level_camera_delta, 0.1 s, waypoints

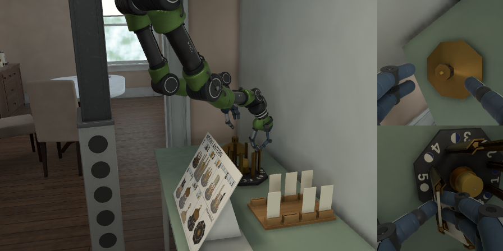R 303 545 1447, -14 99 -1, -99 -14 -9, 1, tips 0 -11 144, 12 7 146, -12 7 147. L 231 503 1738, 42 87 27, -37 43 -82, 59, tips 0 39 145, 12 -38 146, -12 -38 146. Base. Camera 682, -1 29 96, 100 2 0

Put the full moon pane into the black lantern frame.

R501475498500500500508t500494500i500507500m500508500 L500500499499501500501t500501501i500500500m500500500 B500499500
